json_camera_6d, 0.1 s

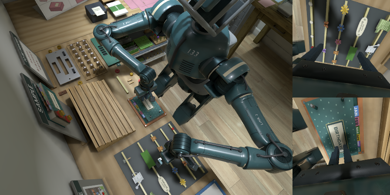R -12 3 1027, -9 49 87, -84 43 -33, 14. L 101 261 813, -9 49 87, -84 43 -33, 110. Base. Camera 936, 9 -49 -87
{"right": {"position": [-0.012, 0.003, 1.027], "rotation": [0.534, 0.758, -0.374, -0.840, 0.429, -0.331], "gripper": 0.014}, "left": {"position": [0.101, 0.261, 0.813], "rotation": [0.536, 0.758, -0.371, -0.839, 0.431, -0.332], "gripper": 0.110}, "base": [0.000, 0.000, 0.000]}

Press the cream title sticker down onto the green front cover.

{"right": {"position": [-0.005, 0.013, 1.026], "rotation": [0.534, 0.758, -0.375, -0.841, 0.429, -0.331], "gripper": 0.014}, "left": {"position": [0.101, 0.261, 0.813], "rotation": [0.536, 0.759, -0.371, -0.839, 0.431, -0.331], "gripper": 0.110}, "base": [0.000, 0.000, 0.000]}
